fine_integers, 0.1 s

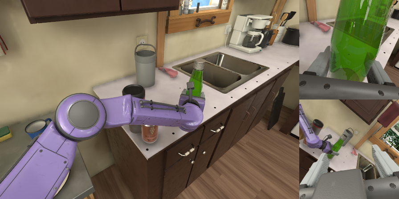R 439 -392 1337, 58 81 -10, 60 -34 72, 94. L 723 -92 1037, 97 -16 -17, -16 -99 0, 68. Camera 137 13 1423, 79 13 -60, 16 -99 0
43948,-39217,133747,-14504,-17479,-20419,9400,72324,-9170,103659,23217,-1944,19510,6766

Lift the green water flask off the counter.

46137,-35531,131963,-17081,-16690,-17203,9400,70707,-9768,104038,23191,-1948,19508,5760
